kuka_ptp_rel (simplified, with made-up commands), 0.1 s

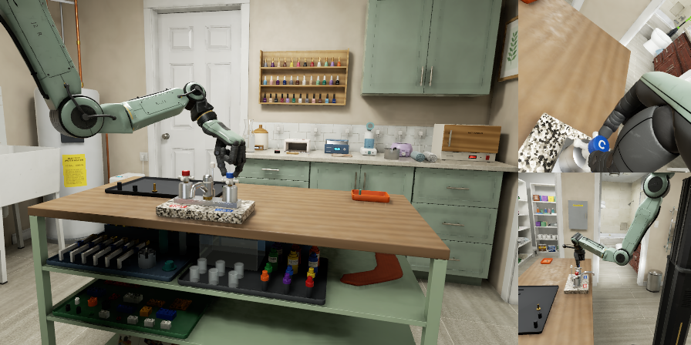R joints 19 15 93 -33 -90 59, 565 -272 965, 0 1 -100, 11 -99 -1, 7, tips 20 38 148, 21 76 150, 9 52 78, -13 49 71. Torso joints 796. Base. Camera -339 -804 1143, 89 42 -17, 43 -90 2

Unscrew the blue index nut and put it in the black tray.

PTP_REL {A1 1.58, A2 -1.49, A3 2.08, A4 3.91, A5 3.39, A6 -8.03}
GRIP(0.0)
SET_ring({ring_x 0.0, ring_y 0.4, ring_z -1.0})
